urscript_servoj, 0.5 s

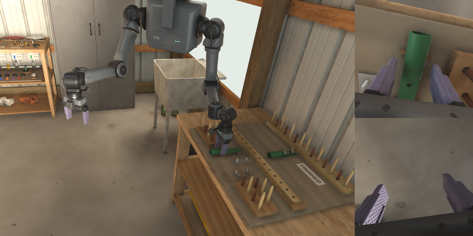R joints 33 -2 14 70 -38 -105 26, 595 -266 171, 0 0 -100, 0 100 0, 94. L joints -4 4 19 97 48 -97 61, 346 442 53, -1 -1 -100, -79 -61 1, 56. Torso joints 607. Base. Camera 1488 537 870, -82 -26 -50, -34 94 9
servoj([0.5744, -0.0341, 0.2423, 1.2242, -0.6601, -1.8324, 0.4568]) # right
rq_move(0) # right
servoj([-0.0682, 0.0750, 0.3273, 1.6912, 0.8401, -1.7013, 1.0723]) # left
rq_move(103) # left
set_torso([0.607])
set_base([0.000, 0.000, 0.0000])

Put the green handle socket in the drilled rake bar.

servoj([-0.0571, 0.0497, 0.3464, 1.6636, 0.8351, -1.6578, 1.0538]) # left
set_base([0.000, 0.000, 0.0002])
